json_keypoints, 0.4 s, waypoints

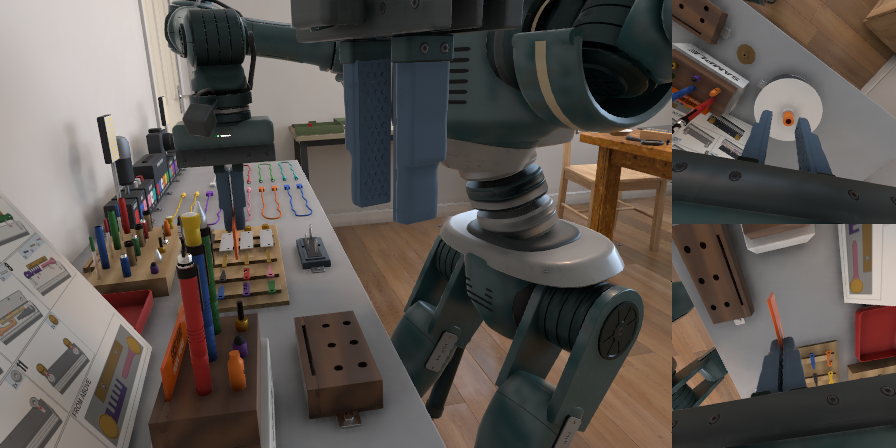R 381 -21 177, 0 -2 -100, 97 -26 0, 2. L 381 356 291, 1 -1 -100, -9 100 -1, 27. Base. Camera 510 572 354, -39 -87 -30, -91 42 -5
{"right": {"points": [381.6, -18.4, 296.8, 370.5, -18.3, 176.8, 391.6, -23.9, 176.8]}, "left": {"points": [379.6, 356.9, 411.4, 379.1, 379.4, 291.2, 383.2, 332.1, 291.7]}, "base": [0.0, 0.0, 0.000]}

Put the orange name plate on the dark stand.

{"right": {"points": [345.5, 62.7, 263.8, 336.3, 63.5, 143.7, 355.8, 58.1, 143.9]}, "base": [-0.1, 0.0, 0.000]}
